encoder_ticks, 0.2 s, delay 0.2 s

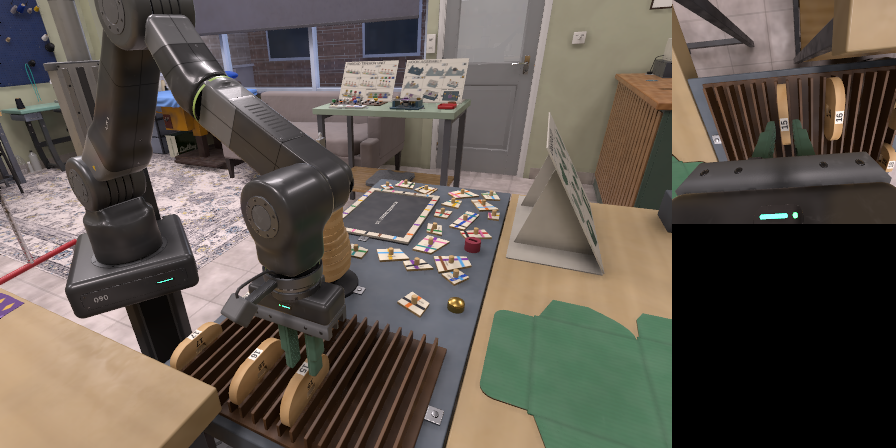R joints -26 53 64 0 63 -99, 638 212 87, 0 0 -100, -82 -57 0, 24. Torso joints 432. Base. Camera 998 94 464, -81 40 -43, 46 89 -5
1752,2653,2778,2052,2760,922,24,432,0,0,2048

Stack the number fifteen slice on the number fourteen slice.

1752,2670,2787,2052,2735,922,24,432,0,0,2048
